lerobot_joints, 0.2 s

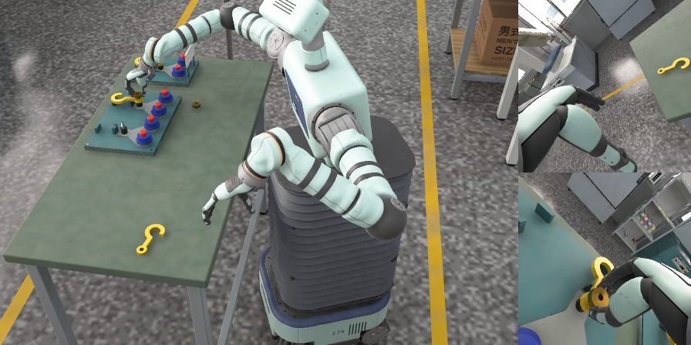R joints 54 83 -48 97 76 -74 84, 571 -447 868, -1 1 -100, 89 -46 -1, 21, tips 10 23 104, 18 57 105, 3 55 105. L joints -10 89 56 119 125 -107 61, 391 426 1088, 0 0 -100, -100 0 0, 81, tips 13 10 103, 18 -89 104, 3 -89 105. Torso joints 186. Base. Camera 507 1342 2022, -15 -73 -66, -98 22 -2
{"right_j1.pos": 53.6, "right_j2.pos": 83.1, "right_j3.pos": -47.6, "right_j4.pos": 96.5, "right_j5.pos": 75.7, "right_j6.pos": -73.6, "right_j7.pos": 84.1, "right_grip.pos": 26, "right_thumb_x.pos": 10.4, "right_thumb_y.pos": 22.6, "right_thumb_z.pos": 104.0, "right_index_x.pos": 18.2, "right_index_y.pos": 57.3, "right_index_z.pos": 105.1, "right_middle_x.pos": 3.4, "right_middle_y.pos": 54.9, "right_middle_z.pos": 105.0, "left_j1.pos": -9.6, "left_j2.pos": 89.0, "left_j3.pos": 56.1, "left_j4.pos": 119.3, "left_j5.pos": 124.7, "left_j6.pos": -106.7, "left_j7.pos": 60.6, "left_grip.pos": 100, "left_thumb_x.pos": 12.7, "left_thumb_y.pos": 10.3, "left_thumb_z.pos": 103.3, "left_index_x.pos": 17.8, "left_index_y.pos": -89.0, "left_index_z.pos": 104.3, "left_middle_x.pos": 3.5, "left_middle_y.pos": -89.5, "left_middle_z.pos": 105.3, "t1.pos": 186.2, "forward.pos": 0.0, "left.pos": 0.0, "turn_left.pos": 0.0}

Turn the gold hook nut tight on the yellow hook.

{"right_j1.pos": 61.9, "right_j2.pos": 76.6, "right_j3.pos": -53.5, "right_j4.pos": 93.9, "right_j5.pos": 79.6, "right_j6.pos": -100.1, "right_j7.pos": 121.7, "right_grip.pos": 8, "right_thumb_x.pos": 15.4, "right_thumb_y.pos": 34.6, "right_thumb_z.pos": 101.0, "right_index_x.pos": 17.0, "right_index_y.pos": 50.5, "right_index_z.pos": 103.6, "right_middle_x.pos": 3.9, "right_middle_y.pos": 52.4, "right_middle_z.pos": 103.9, "left_j1.pos": -9.5, "left_j2.pos": 89.2, "left_j3.pos": 56.1, "left_j4.pos": 119.1, "left_j5.pos": 124.9, "left_j6.pos": -106.7, "left_j7.pos": 60.5, "left_grip.pos": 100, "left_thumb_x.pos": 12.7, "left_thumb_y.pos": 10.3, "left_thumb_z.pos": 103.3, "left_index_x.pos": 17.8, "left_index_y.pos": -89.0, "left_index_z.pos": 104.3, "left_middle_x.pos": 3.5, "left_middle_y.pos": -89.5, "left_middle_z.pos": 105.3, "t1.pos": 185.4, "forward.pos": 0.1, "left.pos": 0.1, "turn_left.pos": 0.0}
